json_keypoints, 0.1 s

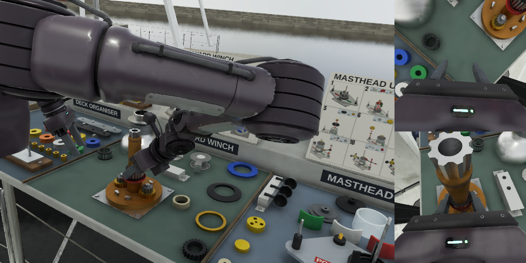R 432 -72 78, 9 70 -71, 99 -12 0, 48. L 432 154 82, 26 -33 -91, -79 -61 0, 61. Base. Camera -148 -561 501, 82 44 -37, 50 -86 8
{"right": {"points": [420.7, -156.0, 163.2, 398.0, -67.5, 78.3, 465.4, -76.0, 78.6]}, "left": {"points": [400.3, 194.1, 190.9, 399.7, 129.3, 82.1, 463.3, 178.9, 82.2]}, "base": [0.0, 0.0, 0.000]}

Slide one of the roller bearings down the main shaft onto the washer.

{"right": {"points": [420.8, -155.8, 163.4, 404.0, -68.1, 78.6, 459.4, -75.0, 78.8]}, "left": {"points": [407.9, 196.4, 188.4, 408.4, 129.9, 80.7, 472.1, 179.4, 80.6]}, "base": [-0.1, 0.0, 0.000]}
